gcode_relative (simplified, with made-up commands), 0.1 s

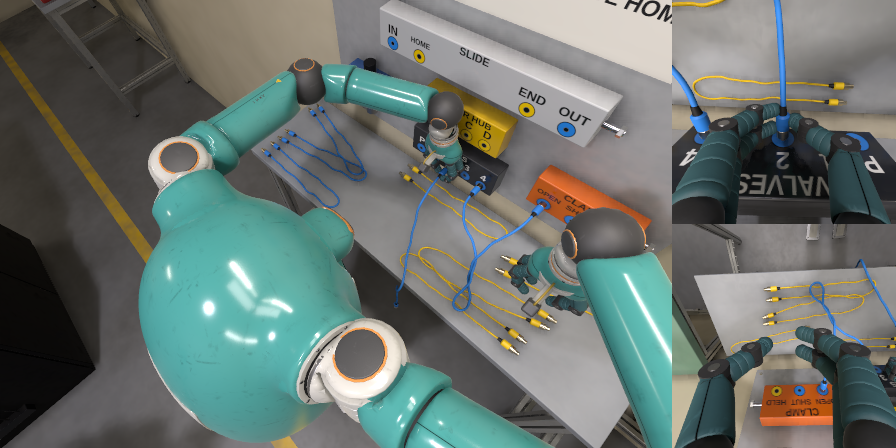R 340 -332 1054, 12 0 -99, -2 100 0, 25, tips 0 -21 146, 12 21 146, -12 20 146. L 528 3 909, 16 0 -99, 0 100 0, 7, tips 0 12 145, 12 -11 146, -12 -13 146. Base. Camera 12 -297 1675, 25 44 -86, 73 -67 -13

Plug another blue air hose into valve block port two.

T1 G91 G1 X0.0 Y0.0 Z0.0 A0.0 B0.0 C0.0 S24.2
T2 G91 G1 X0.0 Y0.0 Z0.0 A0.0 B0.5 C0.4 S0.0
